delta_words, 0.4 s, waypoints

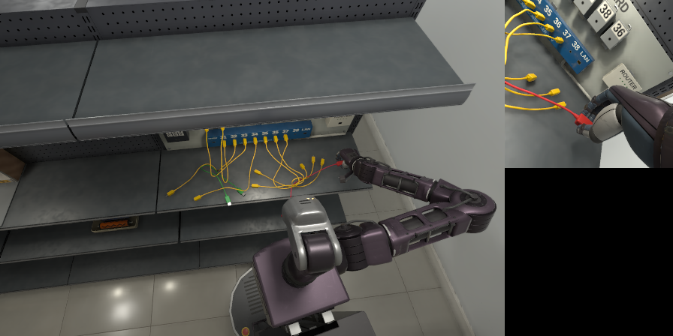R 351 865 525, 5 97 23, -24 -22 95, 12, tips 14 25 104, 20 50 106, 4 50 105, -10 45 102, -24 46 92. Base. Camera 2001, -1 87 50, 100 1 0

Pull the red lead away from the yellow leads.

R right 37 up 51 near 3 tipaway 14 ccw 4 tipright 4 close 12t499529487i497483493m500492497r501496498l500500500
